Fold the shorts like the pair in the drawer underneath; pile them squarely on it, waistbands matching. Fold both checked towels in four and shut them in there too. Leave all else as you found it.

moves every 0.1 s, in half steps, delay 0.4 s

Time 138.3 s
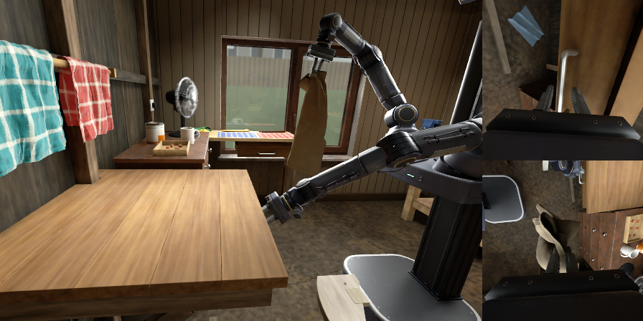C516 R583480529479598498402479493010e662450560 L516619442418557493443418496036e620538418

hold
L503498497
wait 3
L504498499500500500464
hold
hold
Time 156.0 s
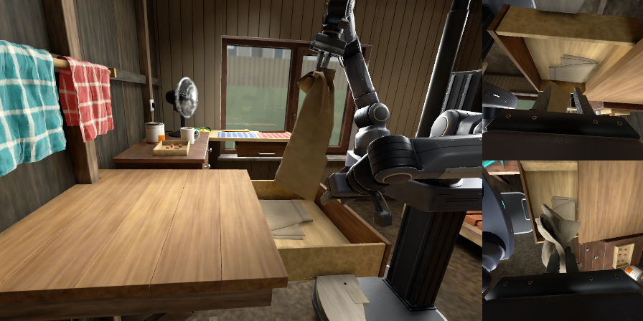C516 R569484471479598499403479491010e622445537 L562568389494571570400500492045e641514330

hold
hold
hold
hold
hold
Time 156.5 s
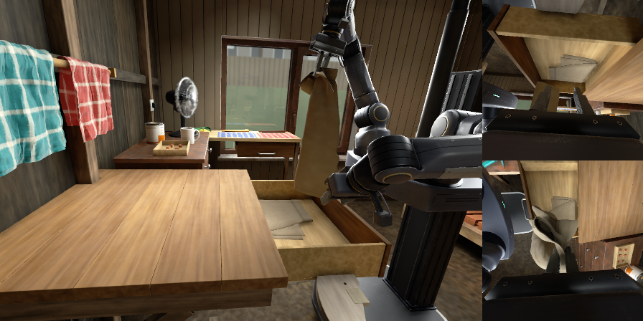C516 R569484471479598499403479491010e622445537 L562568389494571570400500492045e641514330

hold
hold
hold
hold
hold
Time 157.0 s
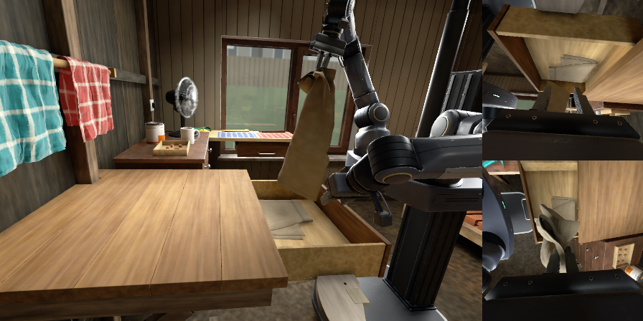C516 R569484471479598499403479491010e622445537 L562568389494571570400500492045e641514330

hold
hold
hold
hold
hold
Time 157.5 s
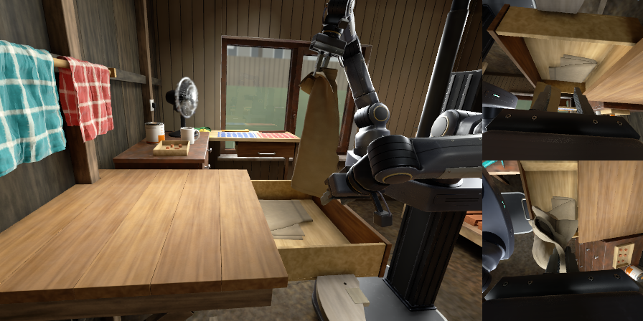C516 R569484471479598499403479491010e622445537 L562568389494571570400500492045e641514330

hold
hold
hold
hold
hold
